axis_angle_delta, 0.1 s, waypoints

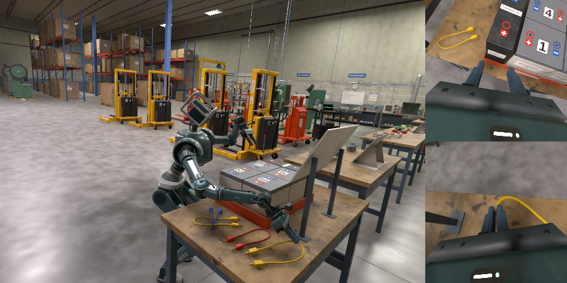R 652 -590 65, 71 -23 -66, -30 -95 0, 6. L 436 195 295, 60 -32 -73, -48 -88 -1, 50. Base. Camera 423 -1536 665, -16 96 -22, 98 18 7

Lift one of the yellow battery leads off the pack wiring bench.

right position: -2.6 -2.5 6.0; rotation: -0.14 -0.25 -0.96 1.7; gripper: 0.0
left position: 0.1 0.0 0.1; rotation: 0.85 0.34 0.40 0.1
base: 0.0 0.0 0.0
